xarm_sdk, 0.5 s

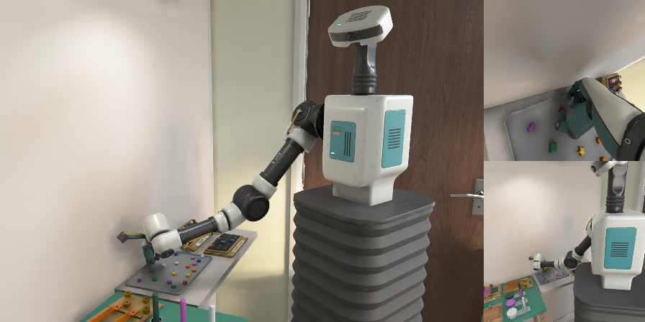R 463 -482 834, -1 -4 -100, -25 -97 4, 11, tips 18 29 106, 18 66 108, 7 44 74, -10 40 66, -22 39 59. Base. Camera 883 671 1445, -56 -80 -19, -82 57 0
arm.set_servo_cartesian([462.5, -482.2, 833.7, 177.7, 0.1, -14.3])
arm.set_gripper_position(99)
arm.move_thumb(17.9, 28.6, 106.4)
arm.move_index(17.7, 65.9, 107.7)
arm.move_middle(6.7, 43.7, 73.8)
arm.move_ring(-9.5, 40.4, 65.7)
arm.move_little(-21.6, 39.4, 59.5)
base.move(0.0, 0.0, 0.0)

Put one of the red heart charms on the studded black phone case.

arm.set_servo_cartesian([460.5, -482.4, 834.0, 177.7, 0.1, -14.3])
arm.set_gripper_position(100)
arm.move_thumb(17.9, 28.4, 106.4)
arm.move_index(17.7, 66.0, 107.7)
arm.move_middle(6.6, 43.7, 73.9)
arm.move_ring(-9.6, 40.4, 65.3)
arm.move_little(-21.5, 39.4, 59.5)
